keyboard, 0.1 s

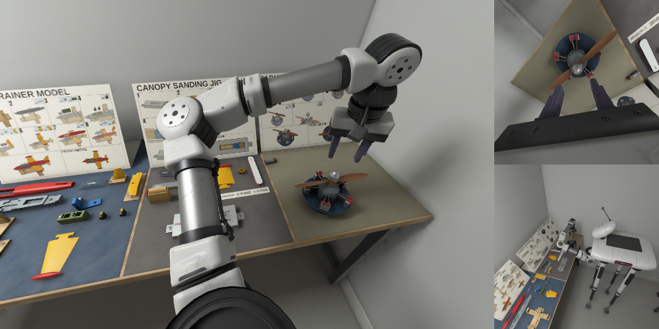R 249 304 364, 8 99 11, -95 4 32, 50. Base. Head -11 43. Camera 497, 0 68 73, 100 0 0

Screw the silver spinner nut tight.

> d3 r14 w4 i3 l2
